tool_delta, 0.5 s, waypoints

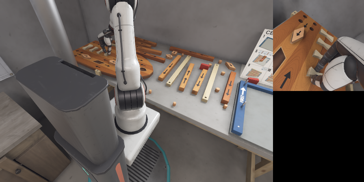R -232 491 961, 0 100 0, -81 0 59, 1, tips 22 50 177, 23 79 179, 9 64 89, -14 61 80, -31 60 72. Base. Camera 1409, -1 69 73, 100 1 0

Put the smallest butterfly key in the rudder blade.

R501500501500500500507t500494500i499506500m500499500r500499501l500499501 B500500500
